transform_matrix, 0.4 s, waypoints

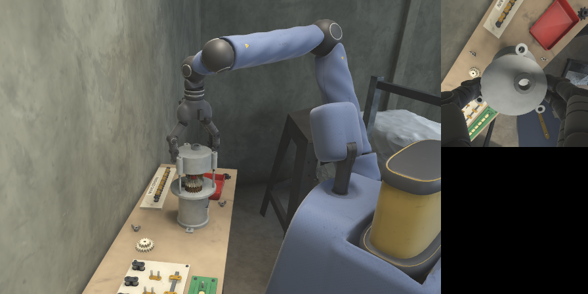R 479 154 255, 0 0 -100, -22 -98 0, 107, tips 0 -68 177, 15 62 178, -15 62 178. Base. Camera -308 811 695, 66 -65 -38, -69 -72 4
matrix: 0.976 -0.217 0.000 0.479 -0.217 -0.976 -0.004 0.154 0.001 0.004 -1.000 0.255; gripper: 0.107; thumb: 0.000 -0.068 0.177; index: 0.015 0.062 0.178; middle: -0.015 0.062 0.178
base: 0.000 0.000 0.000

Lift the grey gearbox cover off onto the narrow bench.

matrix: 0.924 -0.383 0.003 0.446 -0.383 -0.924 -0.007 0.173 0.006 0.005 -1.000 0.282; gripper: 0.093; thumb: 0.000 -0.039 0.176; index: 0.015 0.039 0.177; middle: -0.015 0.040 0.177
